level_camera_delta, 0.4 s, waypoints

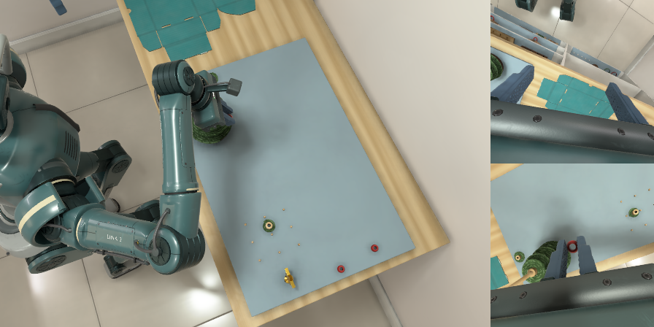R -41 848 413, 43 90 9, 20 0 -98, 16. L -450 771 689, 0 100 0, -58 0 82, 110. Base. Camera 1116, 0 94 33, 100 0 0

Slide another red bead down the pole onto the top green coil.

R438466594500500500484 L500500500500500500500 B500500500
